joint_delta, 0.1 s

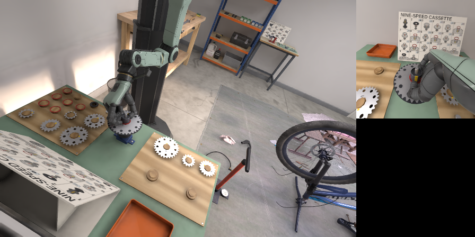R joints 54 -8 114 20 -63 17, 441 -312 109, 47 21 -86, 45 -89 2, 19, tips 22 30 129, 23 83 131, 8 53 81, -13 49 73. Torso joints 755. Base. Camera 900 -448 637, -56 48 -68, 43 87 26

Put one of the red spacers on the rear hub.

R500500500499500500497t500501499i500498500m500500501r500500500 B500500500
